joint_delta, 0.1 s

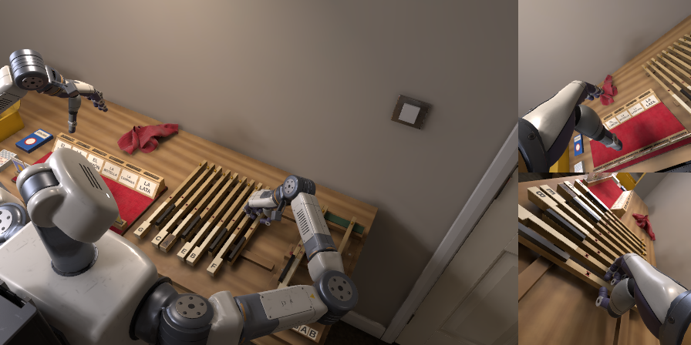R joints 67 42 -68 86 103 -71 -54, 559 -137 29, 0 2 -100, 0 100 2, 6, tips 18 32 107, 18 61 108, 6 44 74, -10 40 66, -22 39 60. L joints 110 78 -65 120 92 -100 42, 420 343 330, 0 0 -100, -100 0 0, 96, tips 15 12 123, 21 -106 124, 4 -106 125, -13 -107 122, -28 -104 102. Torso joints 593. Base. Camera -186 -459 1031, 65 29 -70, 46 -89 6

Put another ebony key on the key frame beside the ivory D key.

R500500500500500500500495t500505500i501495500m500500500r500500500l500501500 B500500500
